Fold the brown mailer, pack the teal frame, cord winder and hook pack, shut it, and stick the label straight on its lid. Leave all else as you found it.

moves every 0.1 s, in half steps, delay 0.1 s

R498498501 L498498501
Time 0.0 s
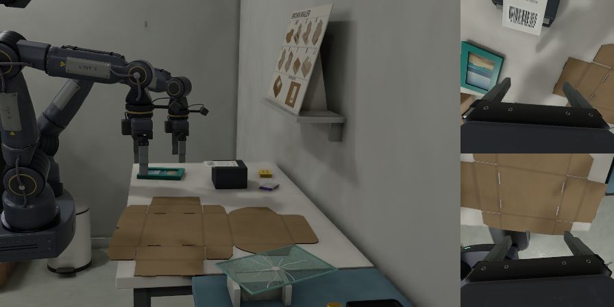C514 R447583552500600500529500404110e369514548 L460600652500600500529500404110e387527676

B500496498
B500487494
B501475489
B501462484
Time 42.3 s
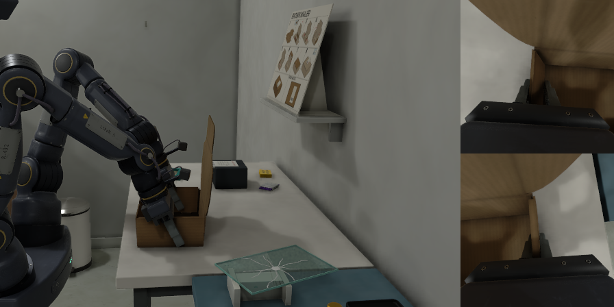C514 R474625534543590504510500401009e398526494 L469622591547588504510500400028e387525621

L497518507501500502490
L496518512
L497518514499502498490
L496516512499502498490
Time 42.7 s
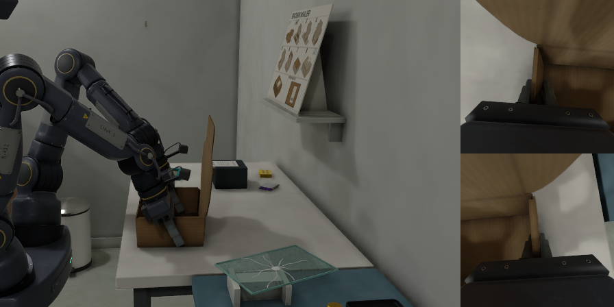C514 R474625534543590505510500401009e398526494 L469623592546589506511500401017e387525621

L497516507499504498493
hold
hold
L498514501500502500500
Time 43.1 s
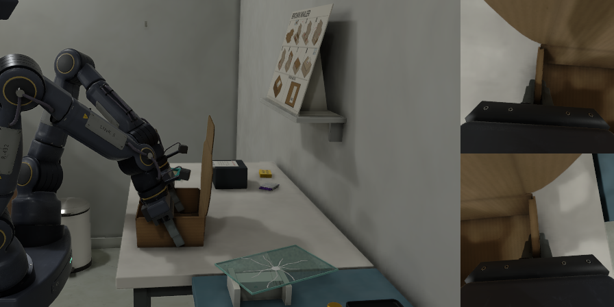C514 R474625534543590504510500401009e398526494 L469623593546589505511500401009e387525621

L498516501
L498520504
L498526504
L497532507
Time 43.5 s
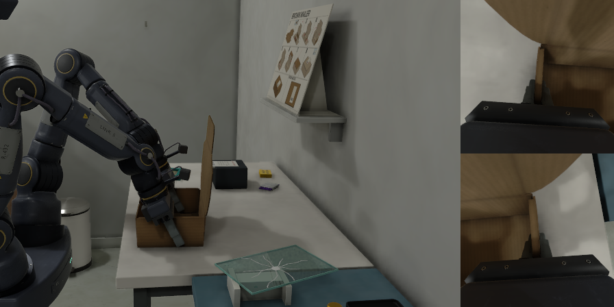C514 R474625534543590505510500401009e398526494 L469624593546588505511500401009e387525621

L497536507
L498538508
L498536508
L499536510
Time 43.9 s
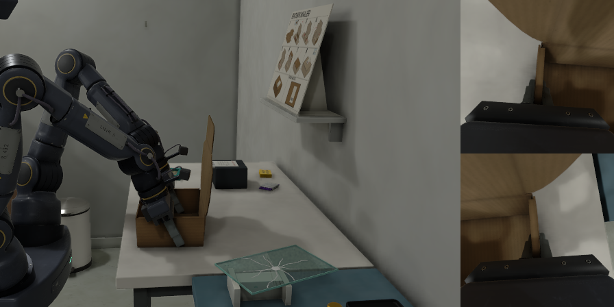C514 R474625534543590505510500401009e399526494 L469625593545589505511500401009e388526621

hold
hold
R504500499499502491526 L502512503501502494526
R503490501 L502494499
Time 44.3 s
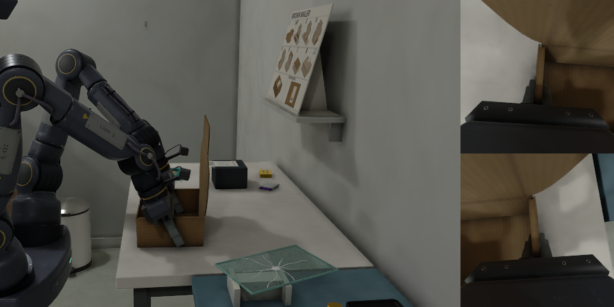C514 R474625534544590505510500401009e399526494 L468625593544590504511500401009e388526621

R503480501 L503482498502502492500
R503474501502502492500 L503476498
R502482499 L501484502
hold
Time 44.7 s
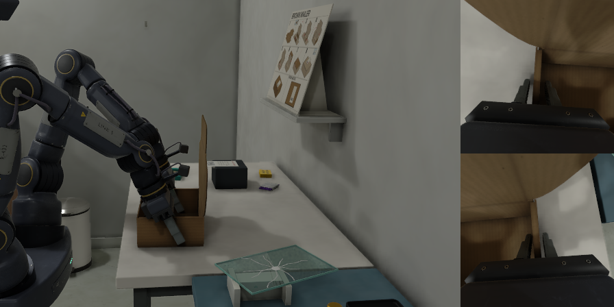C514 R474622535546589504510500401029e396525493 L469623593545589505510500401035e386526622

hold
hold
hold
hold
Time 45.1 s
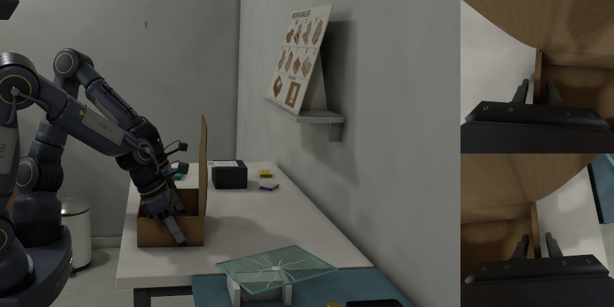C514 R475621535547588504510500400035e396525493 L469622593546588505510500400035e385525622

hold
hold
R499502498 L497500502
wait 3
R497496499 L499496498
R497486499e500486500 L499486498e502488499
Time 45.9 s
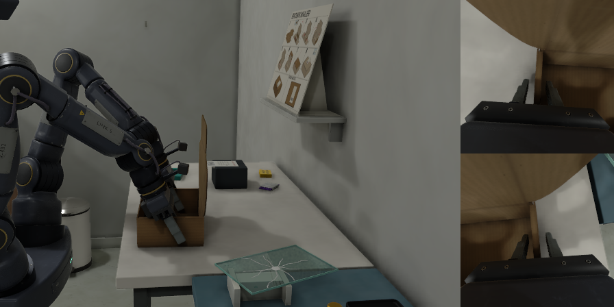C514 R475622534547588504510500400035e396525493 L469622593546588505510500400035e385525622

R498472501e501472502 L497472499e502472499
R498458501e501460502 L498460501e502460499
R497448499e498456497 L498450501e497456502
R499446498e498456497 L500446500e497456502
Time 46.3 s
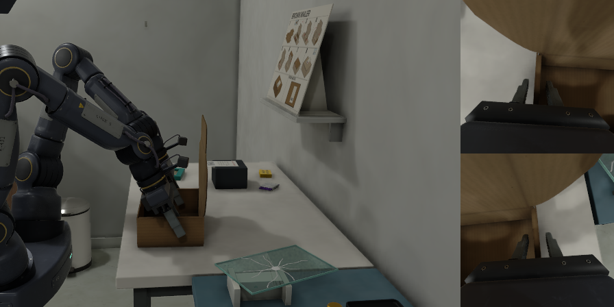C514 R475617534547588504510500400035e395520493 L469617593546588505510500400035e385520622

R499452498e500458500 L497452499e498458501
R498460501e504460502 L497460499e502460499
R498458501e503458501 L497458499e502458499
R498460501e504458502 L498458501e504458499
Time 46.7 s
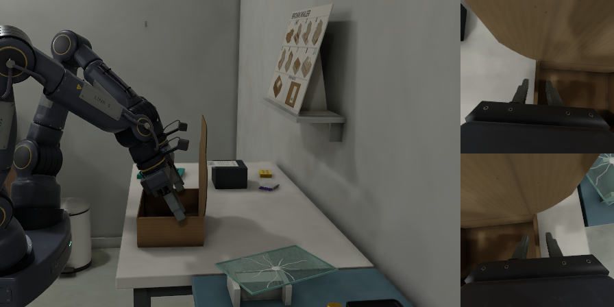C514 R475606534547588504510500400035e395511492 L469606593546588505510500400035e384511623

R498458501e501458502 L498458501e503458501
R498458501e501458502 L500460500e503458498
R497456499e501458502 L499458498e502458499
R499456498e503458501 L497456499e502458499
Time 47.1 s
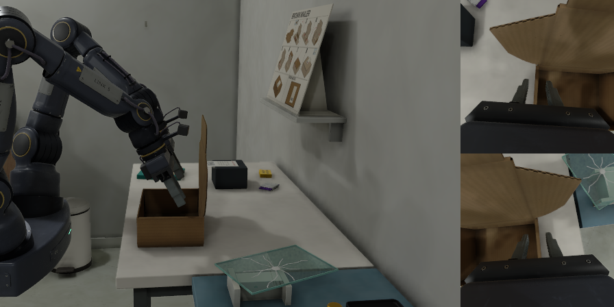C514 R475596534547588504510500400035e395500493 L469596593546588505510500400035e385500622

R497462499e504458502 L497460499e503458498
R498470501e509460506 L498470501e508460495
R498486501e506476506 Le509476496
L498496501
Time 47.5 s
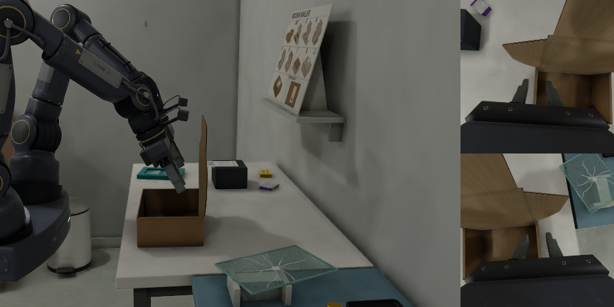C514 R475589535547588505510500400035e396492493 L469589593546588505510500400035e386492622

hold
hold
hold
R482500476498500508500 L494500528495488503504
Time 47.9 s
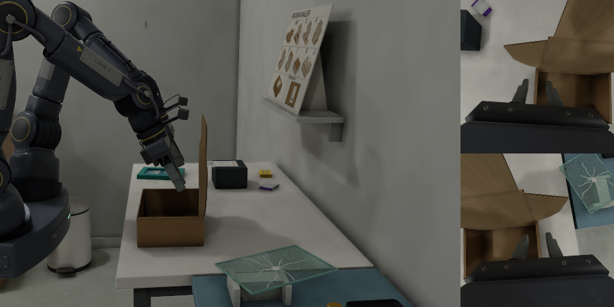C514 R475589534547588504510500400035e396493493 L469589593546588505510500400035e385493622

R464502449498500518500 L492504560490476507500
R450502427498500525500 L488506589487466509500
R443504416498500530500 L487508604484462513500
R437506407499502534500 L486508614481456515500
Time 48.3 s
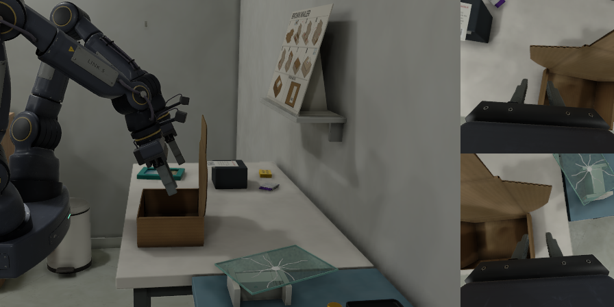C514 R469590526537593503510500400035e392492488 L467590604542591506524495403039e383493626

R435506404497502535500 L485510620481454515500
R438504409496500534500 L485510624481452515500
R445502423497500528500 L486510621481452515500
R457502437496502524500 L484510622484452515500
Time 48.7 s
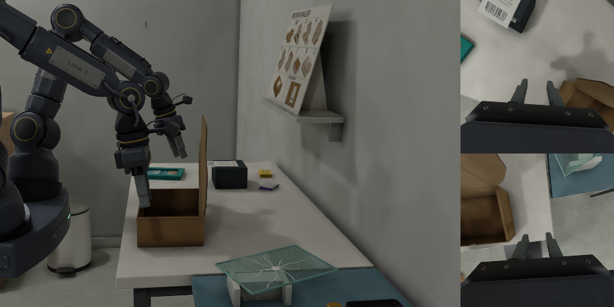C514 R455591504511599501509500400035e384493480 L464593632529596504559486420039e382495633

R466502451498502518500 L484510622488450515500
R480502470499500513500 L485510627491448515500
L485510624491448515500
L484510625493450514500
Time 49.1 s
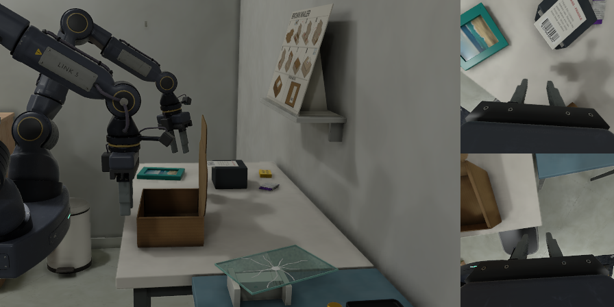C514 R449592496501600500509500400035e384493479 L462595654518598503582487444039e386497636

L484510625494448516500
L485516620492444517500
R497498499 L487526609492444517500
L488546584496462512500
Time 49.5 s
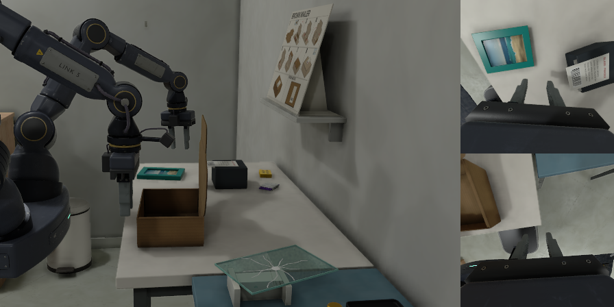C514 R449592496500600500509500400035e384493479 L459598682504600501599496484039e399507644

L492560553499486506500
L495562525500498500500
L498554508
L499532498
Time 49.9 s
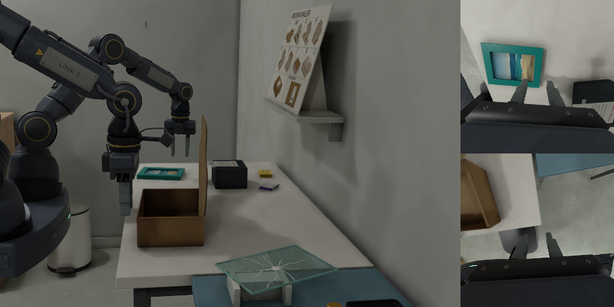C514 R449592496500600500509500400035e384493479 L457609693500600499600500496039e404513648

hold
hold
hold
hold
hold
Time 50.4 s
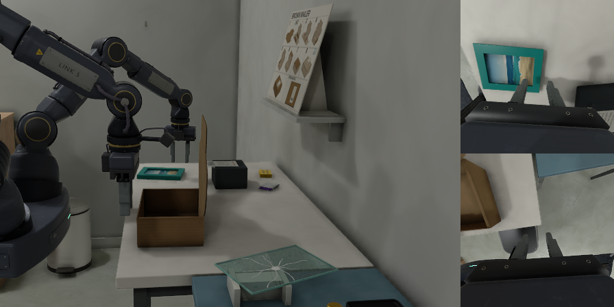C514 R449592496500600500509500400035e384493479 L457613693500600500600500496039e406515649

hold
L499496498
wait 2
L499498498
hold
L499508498
L497522499
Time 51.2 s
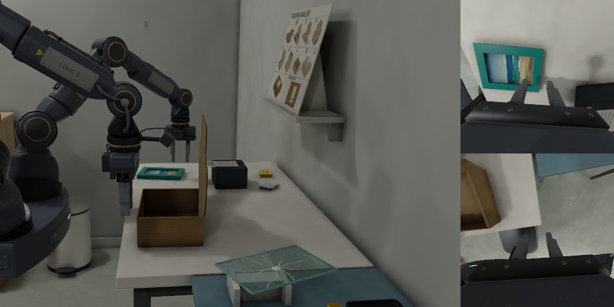C514 R449592496500600500509500400035e384493479 L458613692500600500600500496039e406515649

L497536499
L498540501
L497538499
L497532499
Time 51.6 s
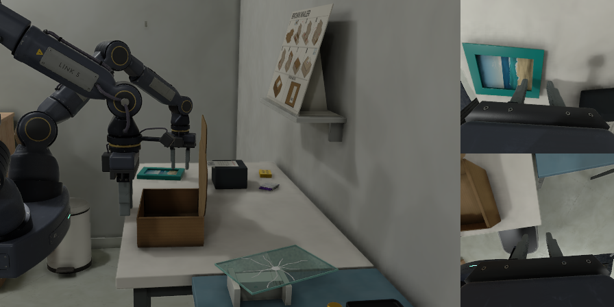C514 R449592496500600500509500400035e384493479 L458621693500600500600500496039e408517650

L499520498
L499508498
hold
L497498499500500500491
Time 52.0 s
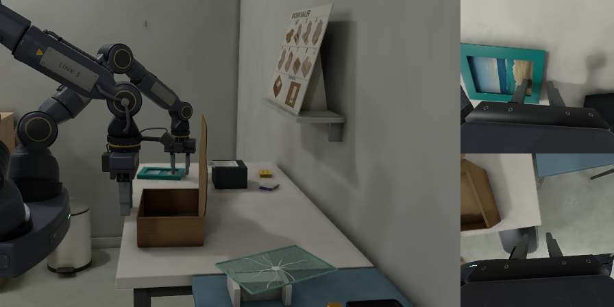C514 R449592496500600500509500400035e384493479 L458624692500600500600500496039e409520651

hold
hold
hold
L499498498502500499491
hold
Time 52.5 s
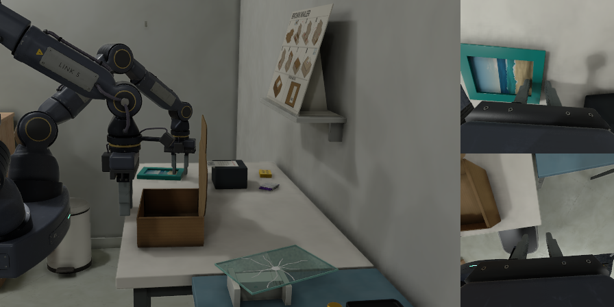C514 R449592496500600500509500400035e384493479 L457624693500600500600500496030e409520651

L499498498500500500491
hold
hold
L497498499
